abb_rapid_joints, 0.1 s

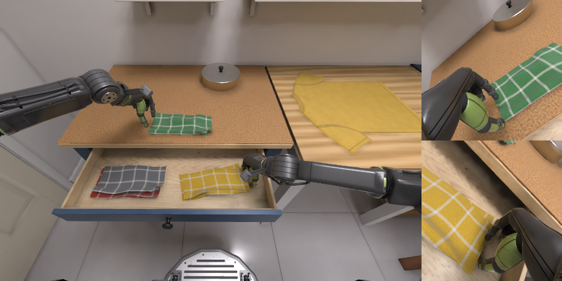R joints 59 51 -93 115 -151 53 -112, 427 -140 704, -6 7 -100, 96 29 -4, 28, tips 13 6 125, 21 54 125, 7 44 74, -10 40 66, -22 39 60. L joints 90 52 -97 97 64 -51 49, 579 221 874, 2 -9 -100, -99 13 -4, 29, tips 13 -6 124, 21 -56 126, 7 -44 74, -10 -40 66, -22 -39 60. Torso joints 343. Base. Head 0 50. Camera 99 0 1308, 64 0 -77, 0 -100 0
T_ROB_R: MoveAbsJ [58.8,50.7,-92.7,114.9,-151.1,52.9,-112.2], vmax, fine, tool0;
T_ROB_R: g_MoveTo 28.1;
T_ROB_R: Set_thumb [13.0,5.5,124.5];
T_ROB_R: Set_index [21.1,53.6,124.8];
T_ROB_R: Set_middle [6.6,43.7,74.4];
T_ROB_R: Set_ring [-10.2,40.4,66.0];
T_ROB_R: Set_little [-21.6,39.3,59.7];
T_ROB_L: MoveAbsJ [90.0,52.1,-96.8,96.7,64.4,-50.9,48.7], vmax, fine, tool0;
T_ROB_L: g_MoveTo 29.0;
T_ROB_L: Set_thumb [12.6,-5.8,124.3];
T_ROB_L: Set_index [20.9,-55.5,125.6];
T_ROB_L: Set_middle [6.6,-43.9,74.0];
T_ROB_L: Set_ring [-10.1,-40.1,65.8];
T_ROB_L: Set_little [-21.5,-39.3,59.9];
Set_torso [343.4];
Set_base [0.0,0.0,0.0];
Set_head [0.1,50.0];

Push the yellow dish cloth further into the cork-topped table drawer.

T_ROB_R: MoveAbsJ [59.0,50.1,-92.7,113.7,-150.5,52.6,-112.7], vmax, fine, tool0;
T_ROB_R: g_MoveTo 29.7;
T_ROB_R: Set_thumb [13.1,5.4,124.5];
T_ROB_R: Set_index [21.3,55.5,125.4];
T_ROB_R: Set_middle [6.6,43.7,74.5];
T_ROB_R: Set_ring [-10.2,40.4,66.1];
T_ROB_R: Set_little [-21.3,38.7,58.9];
T_ROB_L: MoveAbsJ [90.0,52.1,-96.8,96.7,64.4,-50.9,48.6], vmax, fine, tool0;
T_ROB_L: g_MoveTo 29.7;
T_ROB_L: Set_thumb [12.2,-5.3,124.0];
T_ROB_L: Set_index [20.9,-56.0,125.5];
T_ROB_L: Set_middle [6.6,-44.0,74.5];
T_ROB_L: Set_ring [-10.2,-40.0,65.8];
T_ROB_L: Set_little [-21.3,-39.3,59.9];
